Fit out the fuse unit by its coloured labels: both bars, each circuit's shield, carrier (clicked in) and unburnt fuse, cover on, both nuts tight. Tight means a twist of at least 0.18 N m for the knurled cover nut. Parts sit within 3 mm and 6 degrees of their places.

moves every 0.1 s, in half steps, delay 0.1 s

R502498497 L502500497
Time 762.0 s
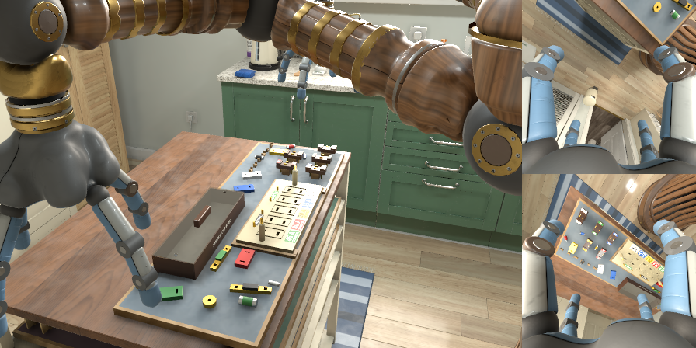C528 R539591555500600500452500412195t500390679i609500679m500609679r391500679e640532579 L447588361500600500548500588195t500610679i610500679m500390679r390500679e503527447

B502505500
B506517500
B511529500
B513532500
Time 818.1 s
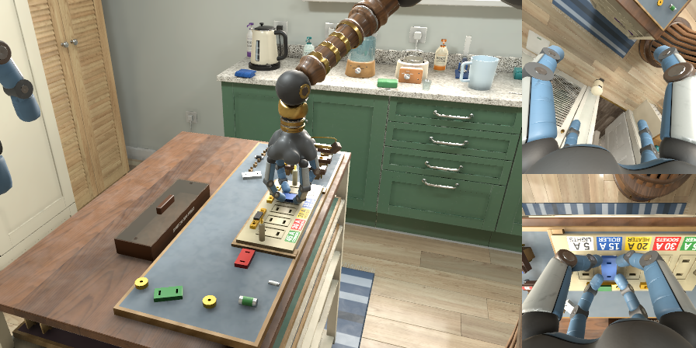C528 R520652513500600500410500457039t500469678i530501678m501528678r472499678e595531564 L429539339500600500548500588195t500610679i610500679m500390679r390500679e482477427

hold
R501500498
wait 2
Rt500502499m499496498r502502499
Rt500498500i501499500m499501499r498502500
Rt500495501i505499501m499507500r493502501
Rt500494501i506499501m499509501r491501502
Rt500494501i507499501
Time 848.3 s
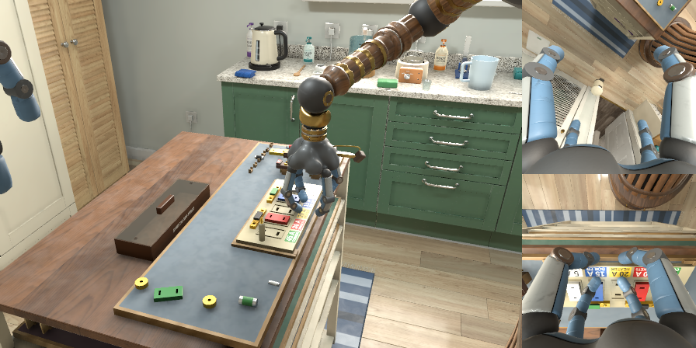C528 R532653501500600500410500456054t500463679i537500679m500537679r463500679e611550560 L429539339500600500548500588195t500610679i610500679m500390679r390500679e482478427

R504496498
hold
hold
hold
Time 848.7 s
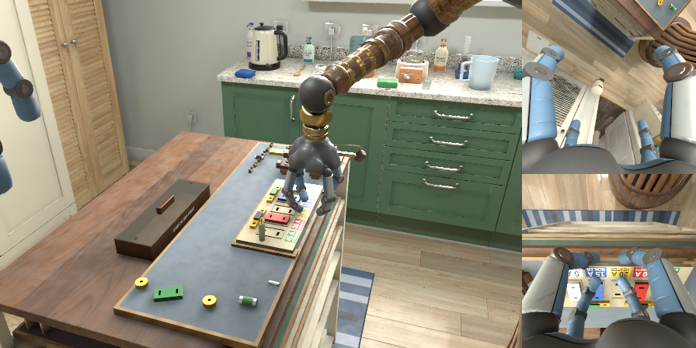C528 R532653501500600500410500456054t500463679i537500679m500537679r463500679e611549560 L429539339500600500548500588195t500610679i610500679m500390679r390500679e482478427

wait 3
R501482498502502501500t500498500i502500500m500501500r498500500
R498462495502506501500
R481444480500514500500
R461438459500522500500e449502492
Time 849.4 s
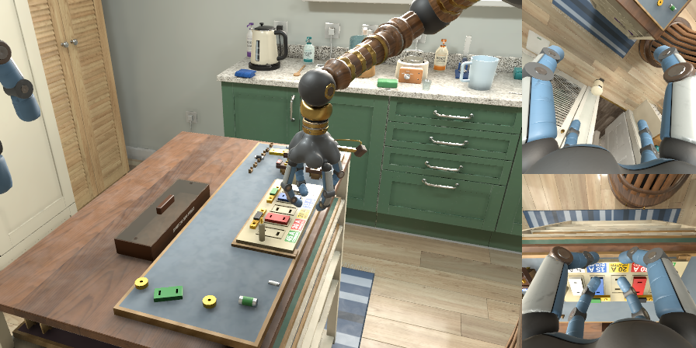C528 R532647500500600500409500459057t500461679i538500679m500538679r462500679e612548561 L429539339500600500548500588195t500610679i610500679m500390679r390500679e482478427

R437454437500528500500e417522476
R419478420500532500500e398542456
R410492412500532500500
R410496412500532500500
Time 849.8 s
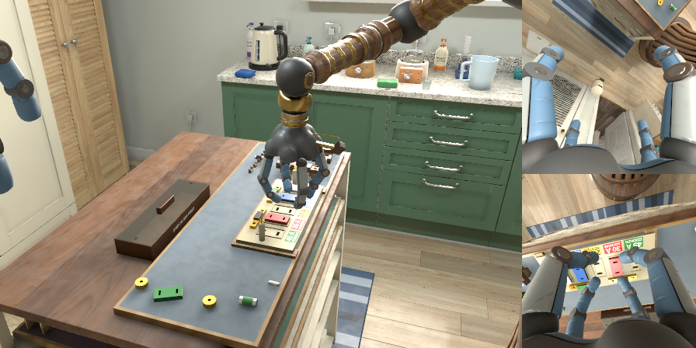C528 R514639484500600500402500483057t500461679i539500679m500538679r461500679e591555553 L429539339500600500548500588195t500610679i610500679m500390679r390500679e482478427

R414500412500532500500e399540431
R416500413501532503500e401532428
R413498414501532503500e405526423
R413498414501532503500e407520420
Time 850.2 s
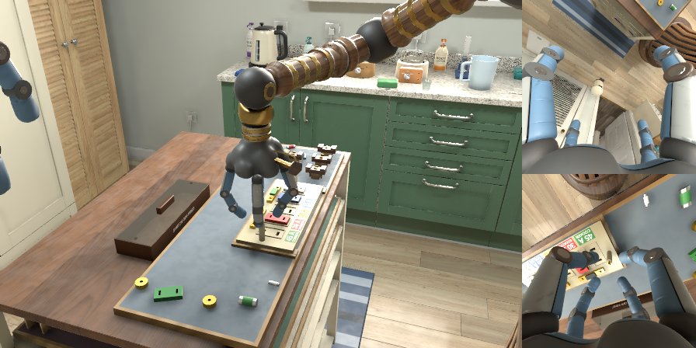C528 R497639468501600500400501504057t500461679i539500679m500538679r461500679e574561541 L429539339500600500548500588195t500610679i610500679m500390679r390500679e482478427

R413500414501532503500e411514417
R413500414501532503500e416508413 L503498499
R412498416500532504500e420500411
R412500416500532504500e423494408
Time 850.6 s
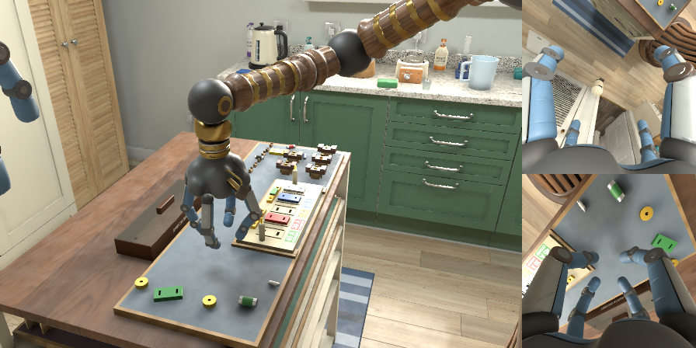C528 R477639449502600501404502529057t500461679i539500679m500538679r461500679e554565523 L429539338500600500548500588195t500610679i610500679m500390679r390500679e482478427

R415508419500532504500e429492407
R421516425500530504500e438490407
R439528442500526504500e458496421
R458538460498520503500e474502440
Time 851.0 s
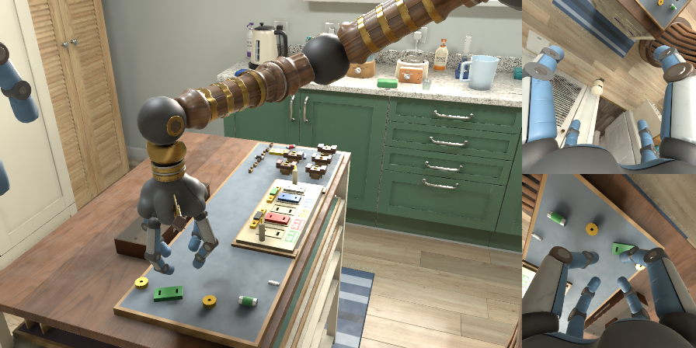C528 R459642432502600501414501550057t500461679i539500679m500538679r461500679e538563502 L429539338500600500548500588195t500610679i610500679m500390679r390500679e482478427

R477540480498514503500
R491534492500510504500
R497524501500508504500
R499516502
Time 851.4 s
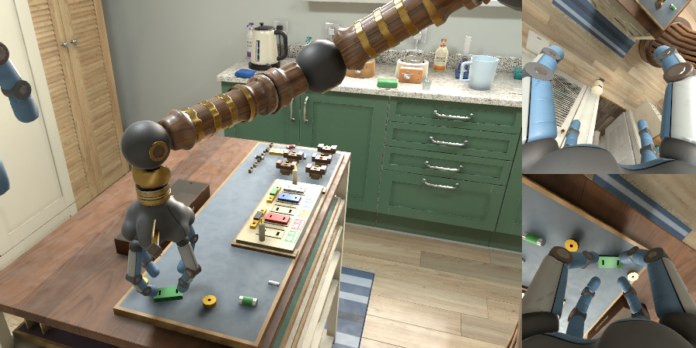C528 R454650427501600500419501559057t500461679i539500679m500538679r461500679e534564492 L429539338500600500548500588195t500610679i610500679m500390679r390500679e482477428

R501508503499502502500
R503504499
hold
hold
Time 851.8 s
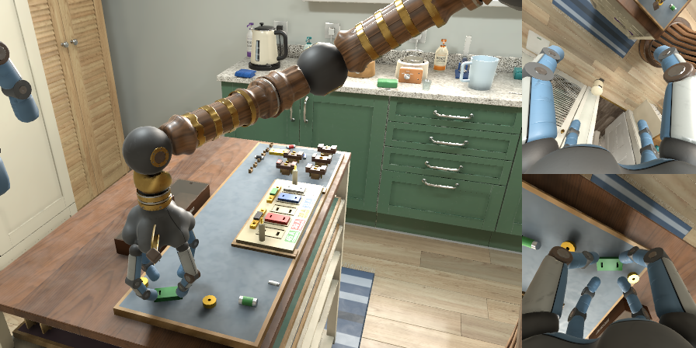C528 R454653427501600500420501560057t500461679i539500679m500538679r461500679e535565491 L429539338500600500548500588195t500610679i610500679m500390679r390500679e482477427

hold
R503498502
hold
R505498503
hold
R503498502
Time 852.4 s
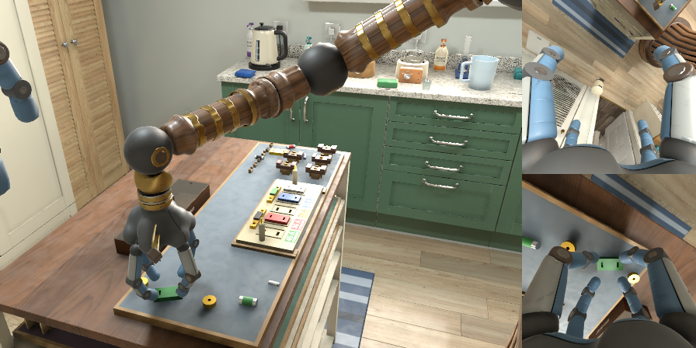C528 R454652428500600500420500560057t500461679i539500679m500538679r461500679e535565492 L429539338500600500548500588195t500610679i610500679m500390679r390500679e482477427

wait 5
R502502501
R501506498
R501514498
R503520499
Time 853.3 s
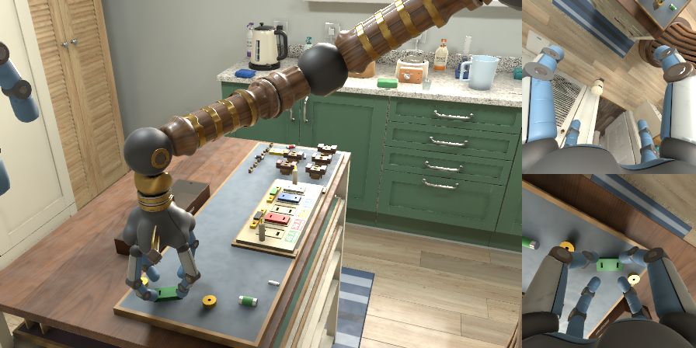C528 R454653428500600500420500560057t500461679i539500679m500538679r461500679e535566491 L429539338500600500548500588195t500610679i610500679m500390679r390500679e482477427

R503520502
R503514502
hold
hold
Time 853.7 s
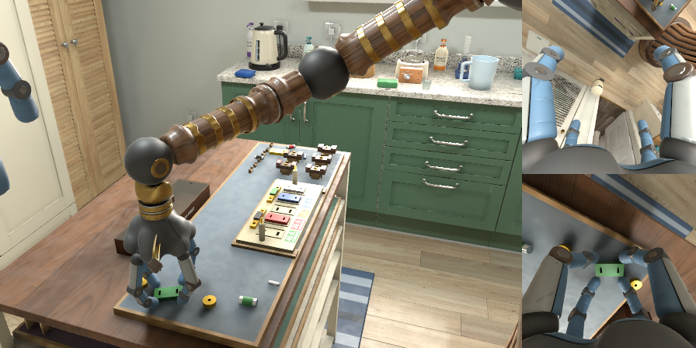C528 R454658428501600500420501560057t500461679i539500679m500538679r461500679e536567489 L429539338500600500548500588195t500610679i610500679m500390679r390500679e482477427

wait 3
Rt500505500i495500500m500496500r505500500
hold
Rt500505500m500496500r505500500
Rt500505500i495500500m500496500r505500500
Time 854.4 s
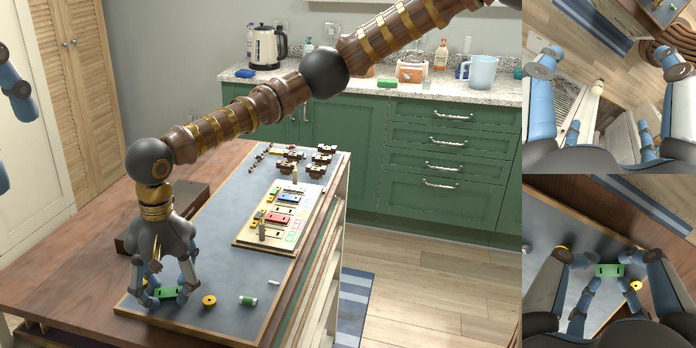C528 R454658428500600500420500560050t500465679i535500679m500535679r465500679e536567489 L429539338500600500548500588195t500610679i610500679m500390679r390500679e482478428

Rt500505500i495500500m500496500r505500500
Rt500500499i495500500m500499500r501500500
Rt500502498i496500498m500496498r505500498
Rt500504498i495500497m500494497r507499497
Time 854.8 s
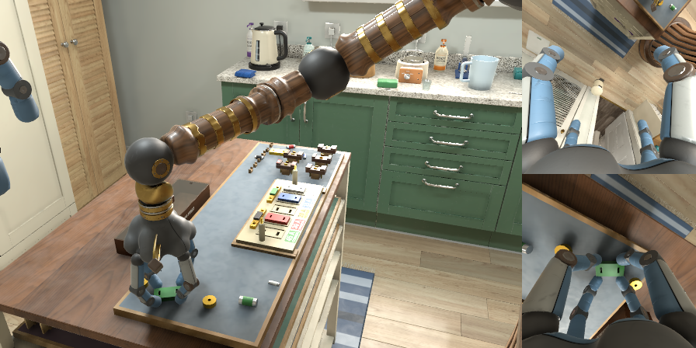C528 R454658428500600500420500560047t500467679i532500680m500534679r467500680e536567490 L429539338500600500548500588195t500610679i610500679m500390679r390500679e482477428

R502500501500498500500
Ri496501498
hold
hold
R504490500501498503500
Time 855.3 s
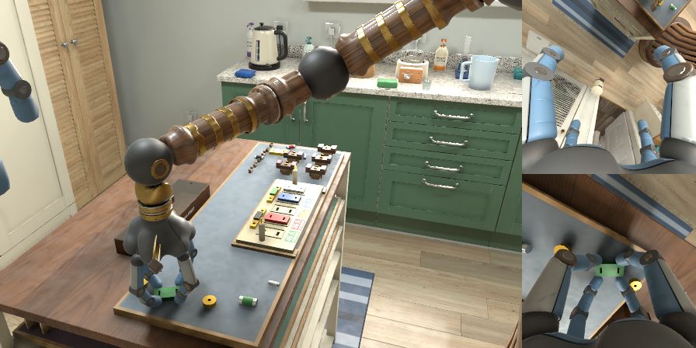C528 R454658428501600500420501560044t500468679i532499678m499532678r468501679e536567489 L429539338500600500548500588195t500610679i610500679m500390679r390500679e482478428

R503476502501490503500
R507458504500472500500e487476518
R511442509498452499500e486466529
R525428521500434500500e495464550
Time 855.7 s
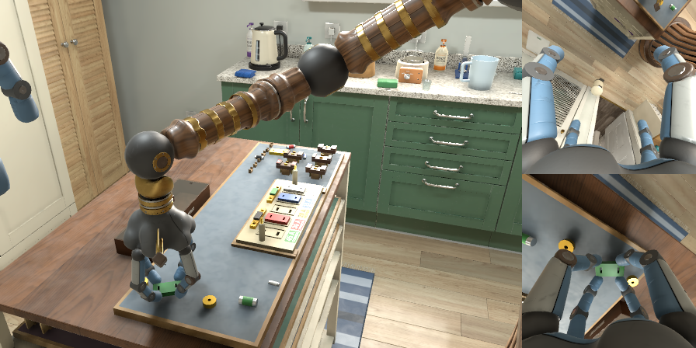C528 R454652428500600500412500547044t500468679i532499678m499532678r468501679e535563494 L429539338500600500548500588195t500610679i610500679m500390679r390500679e482477427

R539424536501420498500e504462566
R554434551501414498500e516466578
R565450560499412497500i496502499m502496499r505498498e528468585
R573468566499412497500e536470587
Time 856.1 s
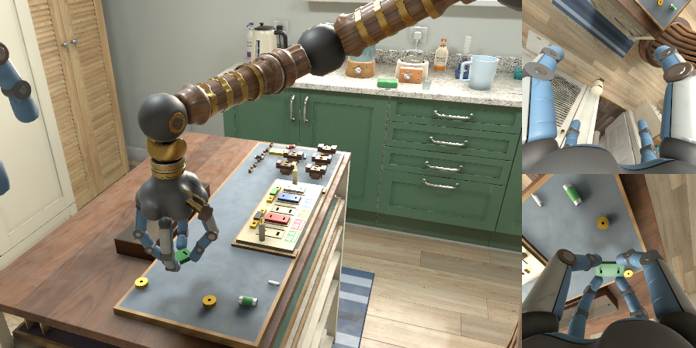C528 R461638435499600501400499497044t500468679i532499678m499532678r468501679e537558507 L429539338500600500548500588195t500610679i610500679m500390679r390500679e482477427

R575480570501412498500e540470584
R575490570502412497500e544470580
R575496570500412496500e546468577
R577500571500412496500e550464574
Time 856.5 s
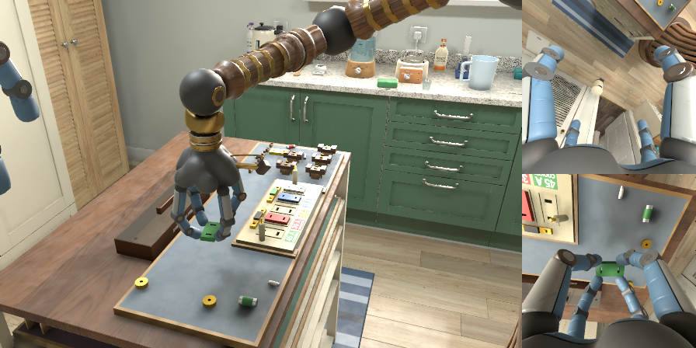C528 R479633451499600500429499430044t500468679i532500679m500532678r468501679e549549531 L429539338500600500548500588195t500610679i610500679m500390679r390500679e482477427

R577500571501412498500e551458572
R575500570501414498500i496503498r506497498e553454569
R575504570501414498500e551452564
R569518564501416498500e547458552
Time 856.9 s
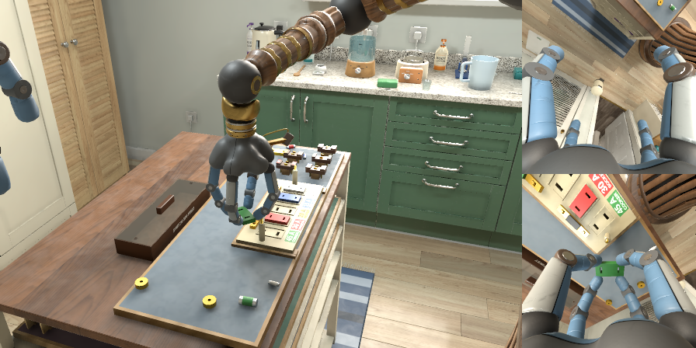C528 R493634464499600500479500402044t500468679i532500679m500532678r468501679e559542543 L429539338500600500548500588195t500610679i610500679m500390679r390500679e482477427

R559536554499422497500e538468538
R537548532499438497500
R517554514501458498500
R505548503501480498500
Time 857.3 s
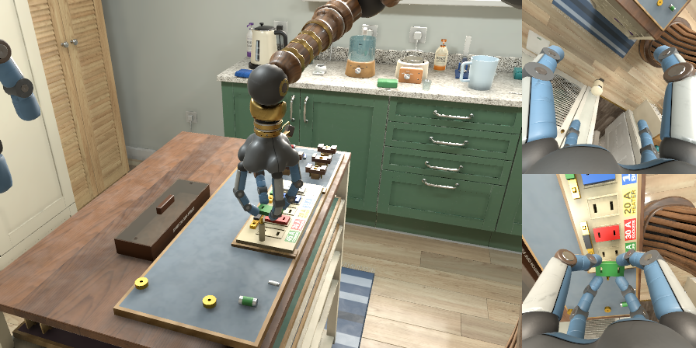C528 R505642476500600500538500408044t500468679i532500678m500532678r468500679e567536551 L429539339500600500548500588195t500610679i610500679m500390679r390500679e482478427

R501536498
R502524497
R503516499
R502508501501500503500
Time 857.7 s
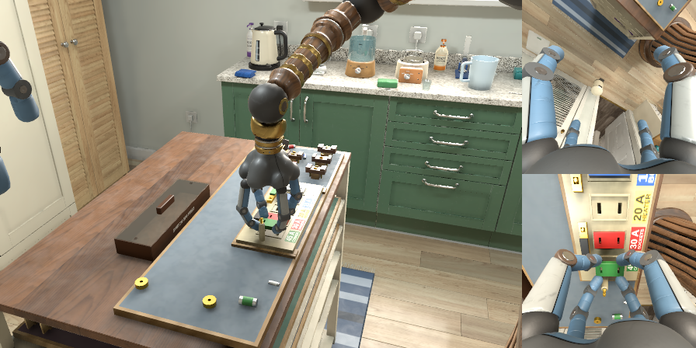C528 R505650476501600500543499410044t500468679i532500678m500532678r468500679e567539550 L429539338500600500548500588195t500610679i610500679m500390679r390500679e482478427

R503504499
hold
hold
hold
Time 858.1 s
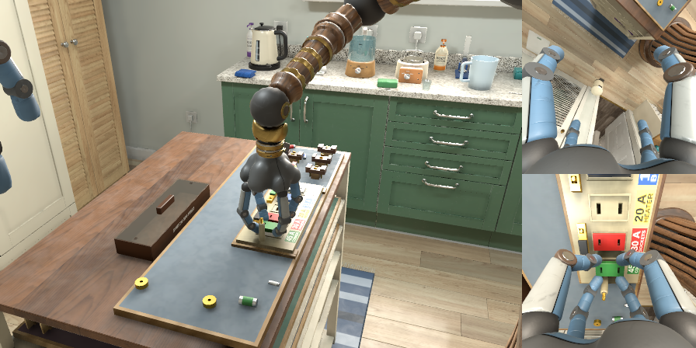C528 R505651476500600500543500410044t500468679i532500678m500532678r468500679e567540550 L429539339500600500548500588195t500610679i610500679m500390679r390500679e482477427

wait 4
R499498497
hold
Rm503495498r505496497
hold
